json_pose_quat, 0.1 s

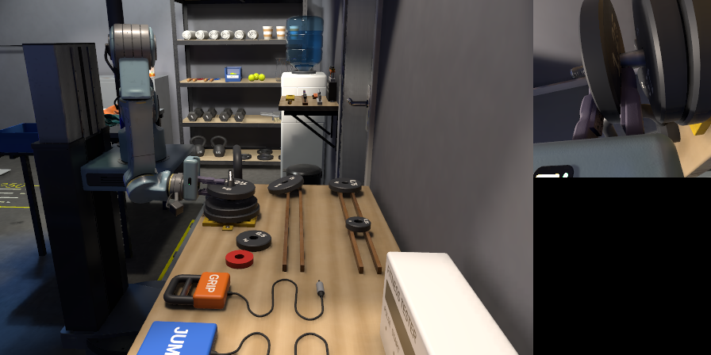R 375 -351 69, 100 0 -7, -7 0 -100, 16. Base. Camera 560 -1329 424, -7 95 -31, 100 7 -1
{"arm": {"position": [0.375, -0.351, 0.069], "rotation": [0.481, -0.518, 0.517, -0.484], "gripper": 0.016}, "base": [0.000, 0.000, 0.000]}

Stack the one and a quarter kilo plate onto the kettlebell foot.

{"arm": {"position": [0.375, -0.350, 0.063], "rotation": [0.482, -0.520, 0.517, -0.480], "gripper": 0.000}}
